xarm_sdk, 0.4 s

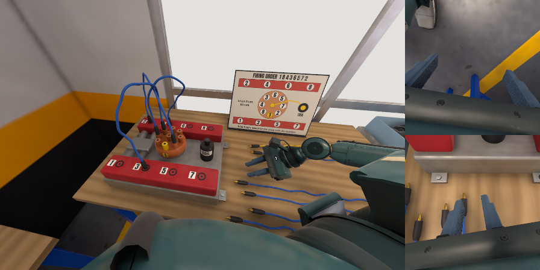R 311 -293 881, 37 60 -71, 92 -35 18, 30. L 54 375 425, -1 -2 -100, 1 100 -2, 110. Base. Head -20 43. Camera 107 -28 1319, 69 -25 -68, -34 -94 0
right.set_servo_cartesian([310.7, -292.5, 880.9, 165.8, -42.6, 78.8])
right.set_gripper_position(229)
left.set_servo_cartesian([53.5, 375.5, 424.7, -179.1, -0.4, 179.5])
left.set_gripper_position(850)
base.move(0.0, 0.0, 0.0)
head.move(-20.0, 43.0)

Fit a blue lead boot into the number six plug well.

right.set_servo_cartesian([282.6, -299.9, 860.4, 178.7, -44.7, 60.6])
left.set_servo_cartesian([53.5, 375.8, 424.8, -179.1, -0.4, 179.5])
base.move(-0.2, 0.0, 0.0)
